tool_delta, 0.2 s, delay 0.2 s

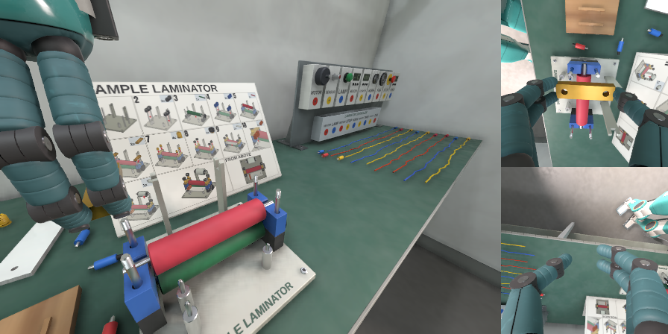R 382 -10 188, 0 100 1, -70 0 -71, 34, tips 0 -26 145, 12 25 147, -12 25 147. L -130 72 129, 1 100 0, -57 0 82, 74, tips 0 47 145, 12 -44 146, -12 -44 147. Base. Head 0 26. Camera 266, 0 44 90, 100 0 0

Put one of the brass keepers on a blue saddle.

R500500501t500500500i500500500m500500500 L502497531501502500486t500479497i500518498m500518498 E500500
